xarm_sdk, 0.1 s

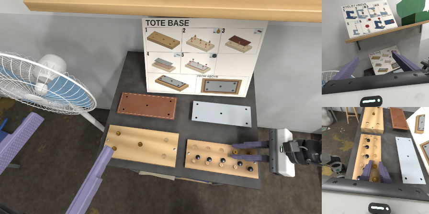R 413 -233 35, 35 58 -73, 85 -52 0, 27. L 488 148 424, 75 -65 -7, -66 -75 -7, 128. Base. Camera 364 10 691, 42 -6 -90, -31 -95 -8
right.set_servo_cartesian([412.9, -232.8, 34.6, -179.8, -42.7, 58.5])
right.set_gripper_position(176)
left.set_servo_cartesian([488.0, 148.3, 423.9, -133.7, -84.2, -87.5])
left.set_gripper_position(850)
base.move(0.0, 0.0, 0.0)

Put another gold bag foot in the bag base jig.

right.set_gripper_position(0)
base.move(-0.1, 0.0, 0.0)
